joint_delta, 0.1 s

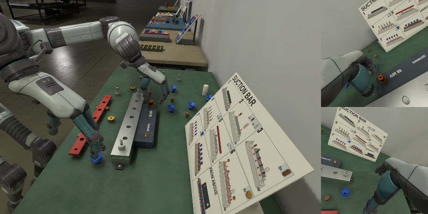R joints 139 52 -84 110 70 -85 62, 777 -195 180, 0 0 -100, 100 -7 0, 119, tips 21 -14 152, 30 130 154, 6 130 155. L joints 139 52 -98 107 62 -77 74, 825 244 69, 1 1 -100, -96 -27 -1, 40, tips 21 -28 153, 34 -88 155, 9 -88 155. Torso joints 270. Base. Camera 1069 -444 497, -25 80 -54, 94 33 5

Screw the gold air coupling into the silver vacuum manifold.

R500500500499500501499500i500500500m500500500 L497493500500496492515499t500500501i500500500m500502500 B500500500
